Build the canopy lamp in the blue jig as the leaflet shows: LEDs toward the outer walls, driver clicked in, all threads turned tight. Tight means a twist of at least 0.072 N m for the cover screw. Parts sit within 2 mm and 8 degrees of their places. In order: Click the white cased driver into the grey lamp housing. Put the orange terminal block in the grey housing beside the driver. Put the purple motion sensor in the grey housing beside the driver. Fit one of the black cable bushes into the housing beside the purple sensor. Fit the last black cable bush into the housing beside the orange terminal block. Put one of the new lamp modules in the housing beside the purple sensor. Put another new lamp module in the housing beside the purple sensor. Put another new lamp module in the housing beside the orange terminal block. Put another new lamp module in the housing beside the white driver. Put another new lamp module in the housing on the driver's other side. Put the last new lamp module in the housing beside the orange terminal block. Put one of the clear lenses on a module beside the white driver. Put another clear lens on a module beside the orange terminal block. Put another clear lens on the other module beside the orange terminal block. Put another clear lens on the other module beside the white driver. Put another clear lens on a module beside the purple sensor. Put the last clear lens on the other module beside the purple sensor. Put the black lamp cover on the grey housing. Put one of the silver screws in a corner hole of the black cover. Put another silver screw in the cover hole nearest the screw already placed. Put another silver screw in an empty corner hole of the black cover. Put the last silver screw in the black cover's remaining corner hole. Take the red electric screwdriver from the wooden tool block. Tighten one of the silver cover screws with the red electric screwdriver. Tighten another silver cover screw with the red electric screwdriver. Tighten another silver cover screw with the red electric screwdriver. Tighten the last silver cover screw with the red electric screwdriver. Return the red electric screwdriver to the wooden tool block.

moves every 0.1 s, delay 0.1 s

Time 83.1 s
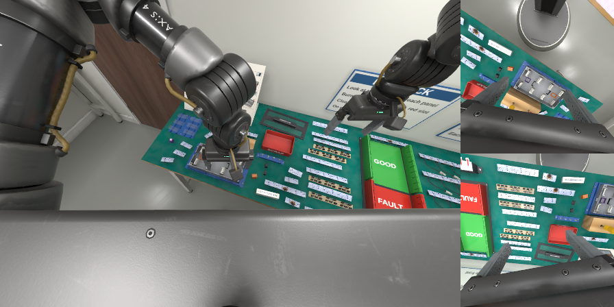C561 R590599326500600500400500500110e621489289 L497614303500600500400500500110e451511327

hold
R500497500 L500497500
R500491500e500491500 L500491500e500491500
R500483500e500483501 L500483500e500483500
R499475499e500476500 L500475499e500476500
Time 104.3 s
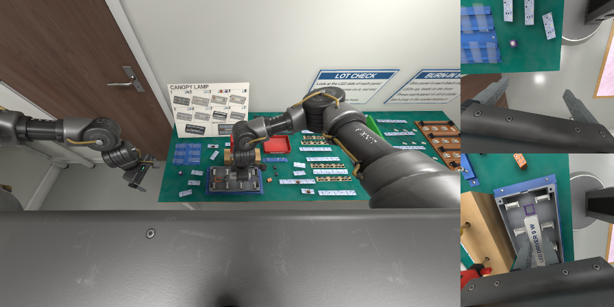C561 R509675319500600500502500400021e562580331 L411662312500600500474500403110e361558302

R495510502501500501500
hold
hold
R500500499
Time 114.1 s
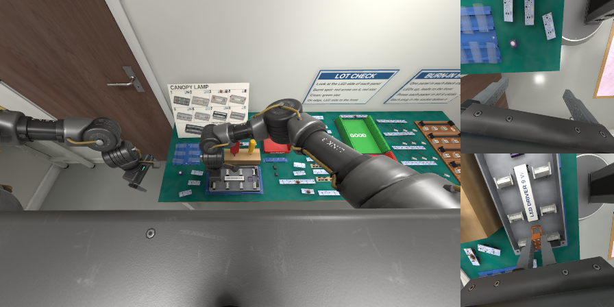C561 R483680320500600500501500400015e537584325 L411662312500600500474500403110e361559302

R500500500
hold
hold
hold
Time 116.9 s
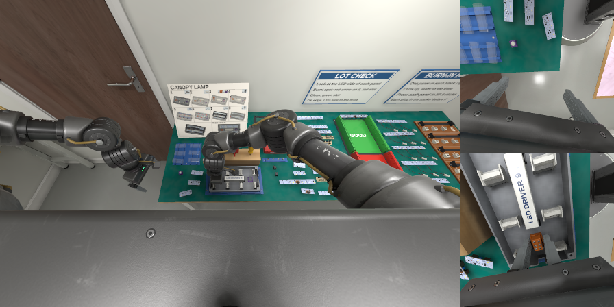C561 R483691320500600500500500400026e536591322 L411662312500600500474500403110e361559302

L519511515499489496460
R500493500e499493504 L528517522499483493460
R501480500 L532518526500481492460
R506469500 L532518526500481493460
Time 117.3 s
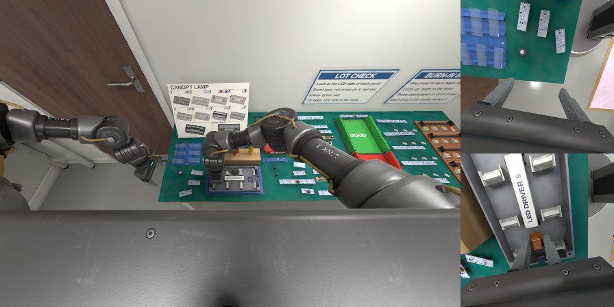C561 R483689320500600500500500400026e536590322 L419667318506600499490500400083e365562305

R515465499 L531518526500481493460
R530471498 L527517522501484493472
R544482497 L519515515501489495500
R553490497e549491511 L511512508501494497500
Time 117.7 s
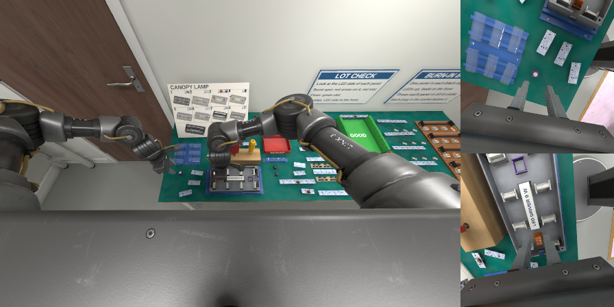C561 R492676319500600501500501400026e544582328 L431674328515599502515500401034e372569310

R556492496 L505506504
R555492496 L501502501
R556492496
R556492496
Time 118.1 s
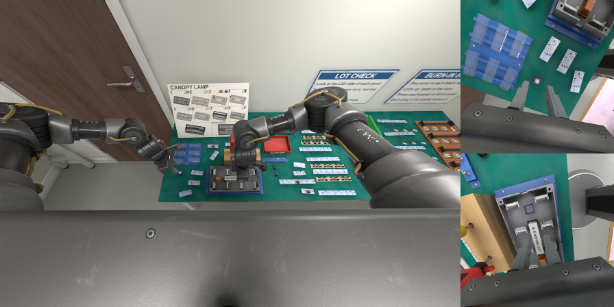C561 R514673318499600501500501400026e565579331 L432677329517598503518500402034e373572311

R556493496e553489495
R555493497
R556492497
R556492496
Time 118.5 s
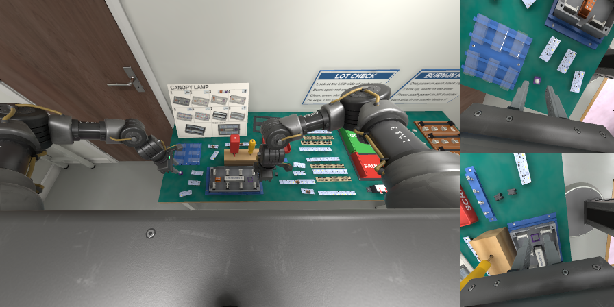C561 R537670316499600501500501400026e588575329 L432677329517598503518500402034e373572310

R556492496
R556492496
R556492496e553483472
R555492496
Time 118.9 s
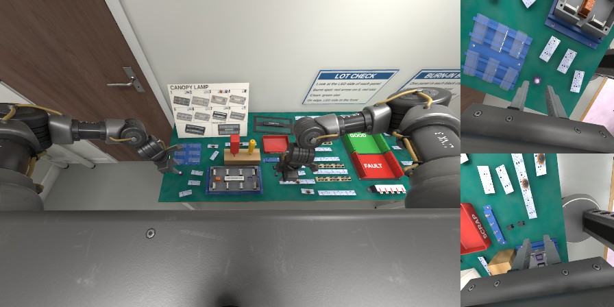C561 R559667315499600500500500400026e611571320 L432677329517598503518500402034e373572310

R556492497
R550493496
R540494497
R527496498
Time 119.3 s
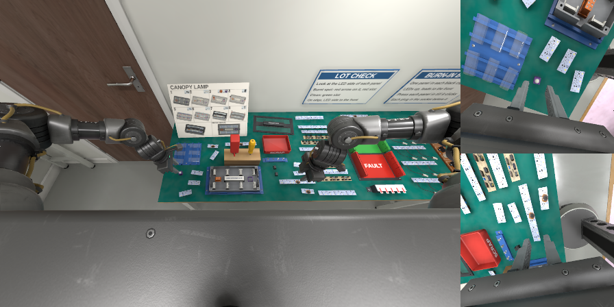C561 R581663313499600500500500400026e632564306 L432677329517598503518500402034e373572311

R514498500
R505499500
hold
hold
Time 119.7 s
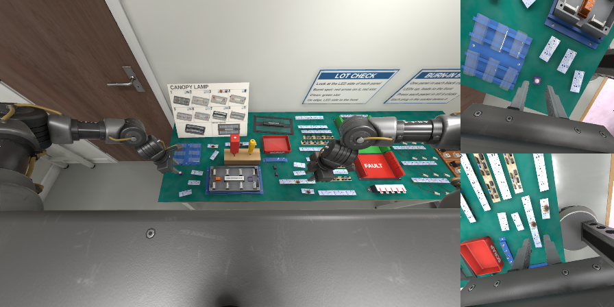C561 R586662313500600500500500400026e638562299 L432677329517598503518500402034e373572310

hold
hold
hold
R499500500
hold
